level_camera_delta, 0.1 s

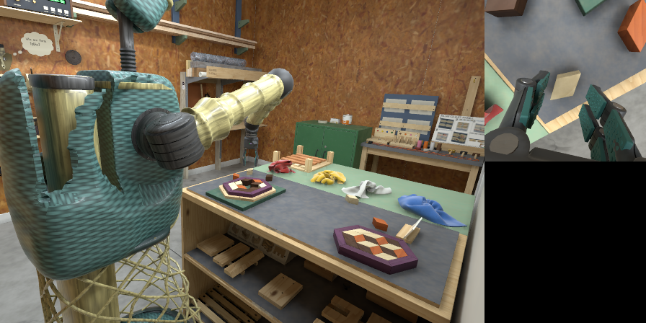R 65 425 1512, 0 100 -1, -100 0 4, 54. Base. Camera 508, 1 27 96, 100 -4 0

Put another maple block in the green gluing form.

R501506499 B500500500
